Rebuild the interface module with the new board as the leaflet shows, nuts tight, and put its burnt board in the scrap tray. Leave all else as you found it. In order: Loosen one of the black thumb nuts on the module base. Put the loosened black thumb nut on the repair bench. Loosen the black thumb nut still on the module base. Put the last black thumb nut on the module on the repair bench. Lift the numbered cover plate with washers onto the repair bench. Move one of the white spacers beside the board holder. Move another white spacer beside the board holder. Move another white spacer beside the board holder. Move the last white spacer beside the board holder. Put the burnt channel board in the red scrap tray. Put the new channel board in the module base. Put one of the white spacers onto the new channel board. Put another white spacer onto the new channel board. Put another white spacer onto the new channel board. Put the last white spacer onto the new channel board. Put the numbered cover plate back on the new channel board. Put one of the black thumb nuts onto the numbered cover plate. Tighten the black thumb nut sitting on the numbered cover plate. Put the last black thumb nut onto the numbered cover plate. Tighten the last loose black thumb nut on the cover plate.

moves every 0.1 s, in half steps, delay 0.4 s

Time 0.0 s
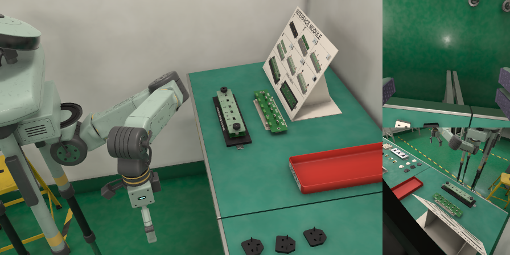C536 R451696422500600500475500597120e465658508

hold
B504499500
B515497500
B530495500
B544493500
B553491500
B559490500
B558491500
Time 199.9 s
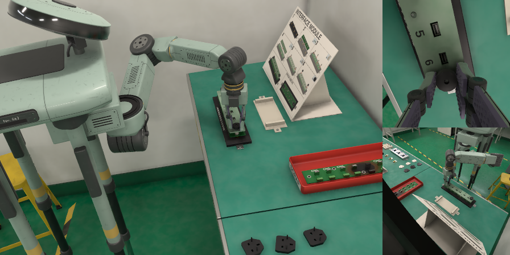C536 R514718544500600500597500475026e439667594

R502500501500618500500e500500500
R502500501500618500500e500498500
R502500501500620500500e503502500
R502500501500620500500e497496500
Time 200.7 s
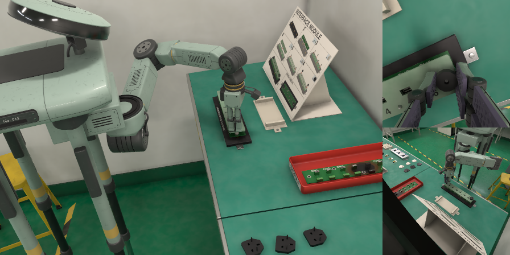C536 R514718544500600500459500409025e441672595

R500500500500616500500e500498500
R500500500500618500500e496490499
R500500500500618500500e502506501
R500500500500618500500e497496500
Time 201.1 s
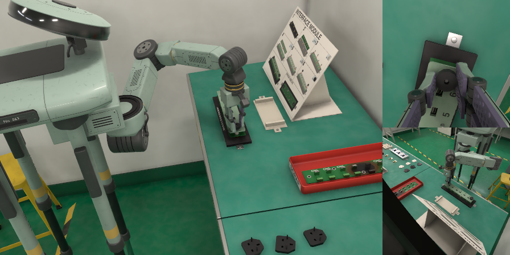C536 R514718544500600500404500473025e442674595

R500500500500618500500e499502502
R500500500500620500500e497496500
R499500502500620500500e502508501
R499500502500620500500
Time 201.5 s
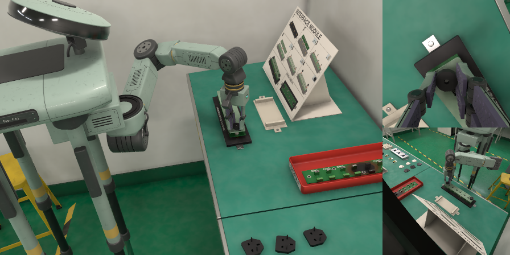C536 R514718544500600500416500555025e441673595

R502500501501610498500
R503500500501574498500
hold
R503500500500510500500
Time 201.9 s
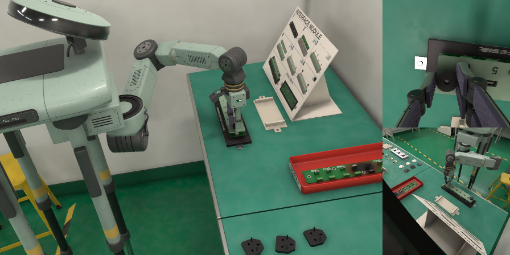C536 R513718543500600500488500599026e441673595

hold
hold
hold
hold
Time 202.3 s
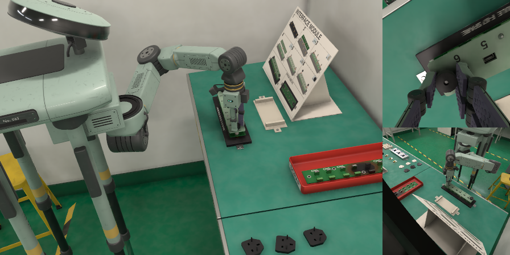C536 R513718544500600500537500593025e443679596

hold
hold
hold
hold
